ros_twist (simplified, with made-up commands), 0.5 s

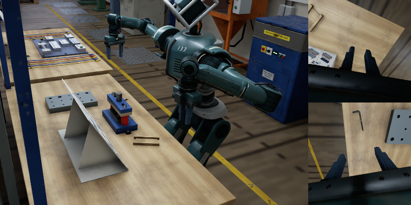R 287 -402 244, -1 0 -100, 97 26 -1, 70. L 289 401 240, 0 0 -100, -18 98 0, 25. Base. Camera 859 1292 809, -40 -81 -43, -90 43 4

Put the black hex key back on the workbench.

finished: true
